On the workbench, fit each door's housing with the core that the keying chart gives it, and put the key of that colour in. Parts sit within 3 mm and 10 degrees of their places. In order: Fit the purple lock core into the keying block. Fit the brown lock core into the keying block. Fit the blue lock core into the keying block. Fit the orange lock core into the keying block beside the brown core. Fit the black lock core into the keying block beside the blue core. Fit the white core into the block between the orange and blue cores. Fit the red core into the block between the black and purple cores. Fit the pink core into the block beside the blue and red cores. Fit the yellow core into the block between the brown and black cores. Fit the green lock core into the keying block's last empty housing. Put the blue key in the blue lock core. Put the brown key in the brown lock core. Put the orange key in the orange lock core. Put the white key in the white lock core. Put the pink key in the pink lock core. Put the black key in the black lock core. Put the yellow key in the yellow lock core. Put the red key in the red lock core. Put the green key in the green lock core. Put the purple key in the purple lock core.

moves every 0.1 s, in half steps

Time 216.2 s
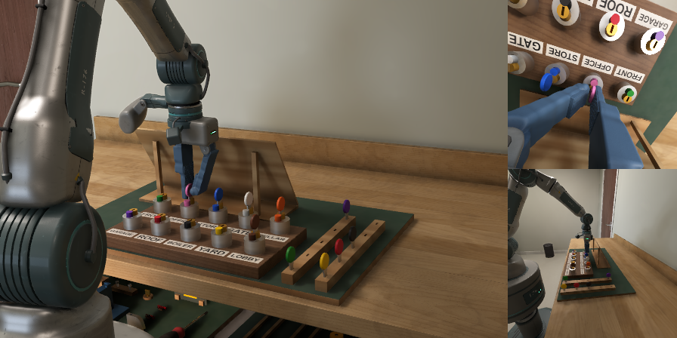C518 R462609552499600501413499550016e443491476

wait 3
R500498498
R498496500
R496484499
R496464499
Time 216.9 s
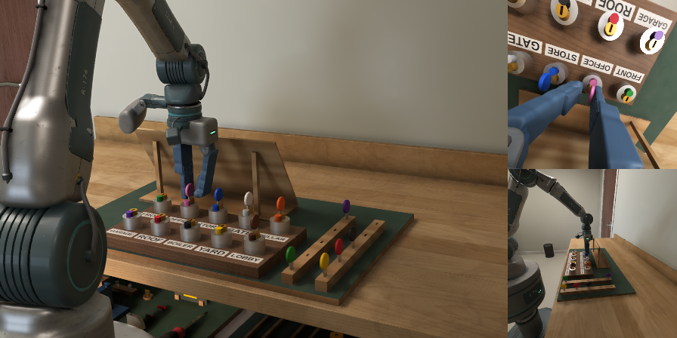C518 R462608552499600500413499550018e443491476

R501448496
R503448494
R519462485
R545478471
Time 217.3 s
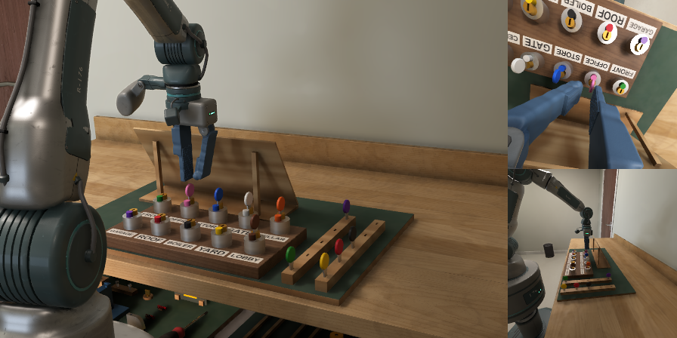C518 R463599551499600501413499550018e442488471

R570490455
R587496444
R596498437
R598498435
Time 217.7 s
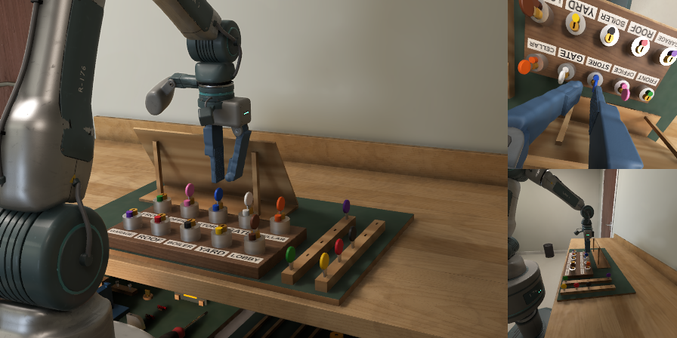C518 R481598541498600501413498550018e447487465

R598498435498500498500
R596498437
R596498437
R598498435
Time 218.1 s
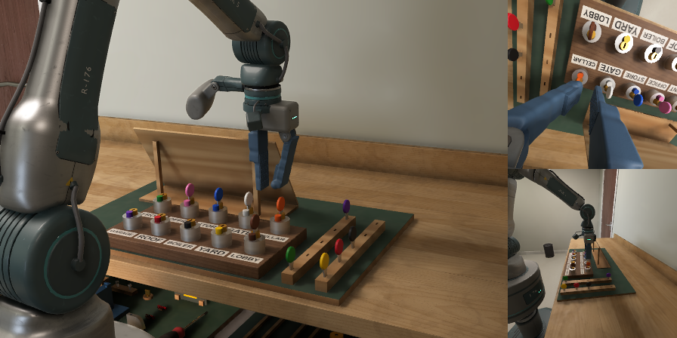C518 R501598528498600501413498550018e453486461

R598498435
R598500437
R595498441
R591498442496500497500
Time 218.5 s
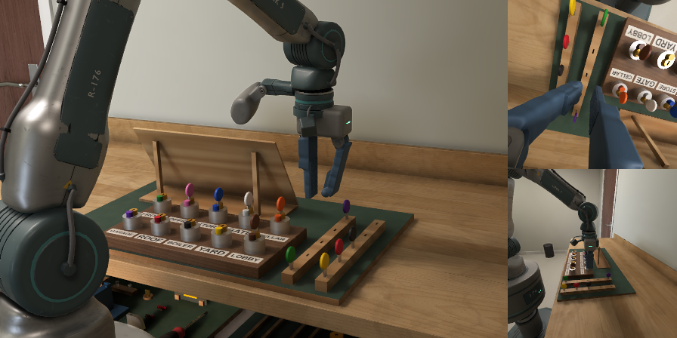C518 R522598515498600501413498550018e462488458

R573506452
R548518468
R525528482
R509534493
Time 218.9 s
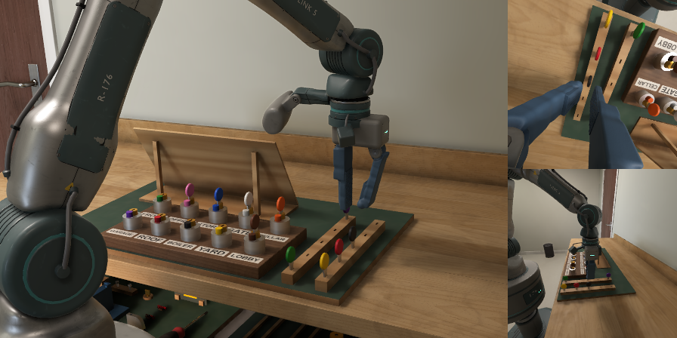C518 R534602508499600500413499550018e468491458

R500528498
hold
hold
R498496500
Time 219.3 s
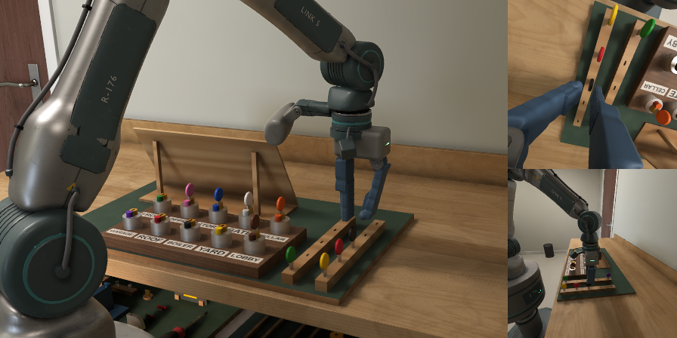C518 R534606508499600499413500550018e470491459

hold
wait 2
R498498502
hold
hold
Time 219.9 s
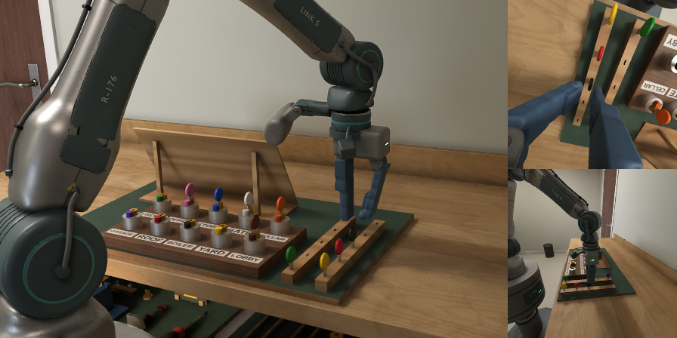C518 R534606508499600499413500550018e470492459

hold
R499510496
R501524496
R503532496
R501532496
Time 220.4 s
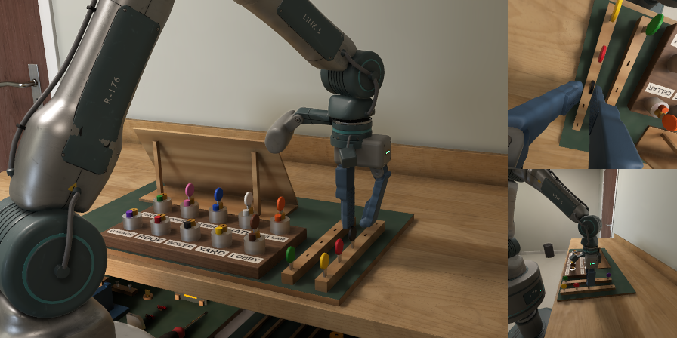C518 R534610508499600499413500550018e472493461

R501528496
R498524498
hold
R498502500
